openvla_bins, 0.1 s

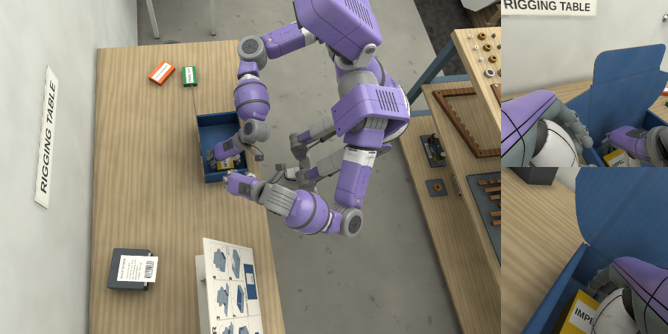R -92 -12 1322, -6 40 92, -98 13 -12, 69, tips 15 5 124, 21 89 125, 4 89 125, -12 89 122. L -30 23 1122, -2 -21 98, 100 8 3, 21, tips 15 -29 124, 21 -65 126, 4 -65 125, -13 -65 121. Base. Camera 2108, 6 -39 -92

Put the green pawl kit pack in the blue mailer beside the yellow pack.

129 120 112 128 128 128 183 128 128 128 128 128 128 128 128 128 128 128 128 128 128 128 128 128 128 57 128 128 128 128 128 128 128 128 128 128 128 128 128 128 128
